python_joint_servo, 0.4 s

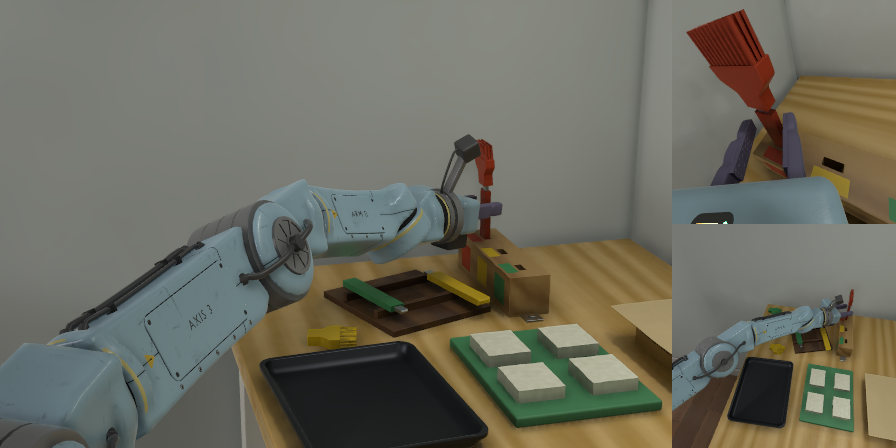R joints -5 82 -28 27 -93 22 -66, 961 -90 96, 90 -42 -12, -42 -91 -1, 33. Torso joints 454. Camera -421 -431 528, 88 36 -31, 37 -93 -1
arm.servo_j([-0.085, 1.423, -0.486, 0.473, -1.620, 0.383, -1.146])
arm.gripper.move(0.033)
torso.move(0.454)

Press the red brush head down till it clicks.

arm.servo_j([-0.114, 1.370, -0.567, 0.556, -1.711, 0.351, -0.979])
